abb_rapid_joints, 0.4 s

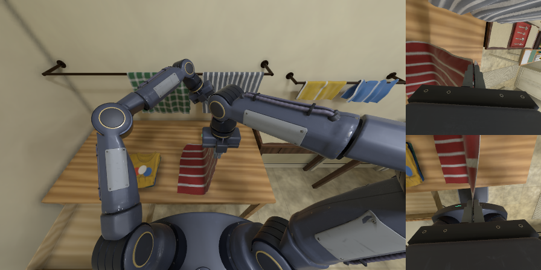R joints -36 10 6 104 -15 79 47, 318 -52 1184, 0 2 -100, 0 -100 -2, 2. L joints -3 55 46 50 -28 74 35, 611 -47 1181, 10 -55 -83, 0 -83 55, 2. Torso joints 585. Base. Head 0 49. Camera 51 0 1596, 66 0 -75, 0 -100 0
T_ROB_R: MoveAbsJ [-36.5,9.9,6.2,104.3,-15.2,79.2,47.5], vmax, fine, tool0;
T_ROB_R: g_MoveTo 1.9;
T_ROB_L: MoveAbsJ [-2.7,54.6,45.6,50.3,-27.8,73.5,35.0], vmax, fine, tool0;
T_ROB_L: g_MoveTo 2.0;
Set_torso [585.4];
Set_base [0.0,0.0,0.0];
Set_head [0.0,48.8];

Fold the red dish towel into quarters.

T_ROB_R: MoveAbsJ [-35.3,10.3,4.8,109.5,-19.7,77.1,47.6], vmax, fine, tool0;
T_ROB_R: g_MoveTo 0.0;
T_ROB_L: MoveAbsJ [-6.4,57.5,42.5,51.0,-30.3,70.1,37.7], vmax, fine, tool0;
T_ROB_L: g_MoveTo 1.1;
Set_head [-0.1,48.7];
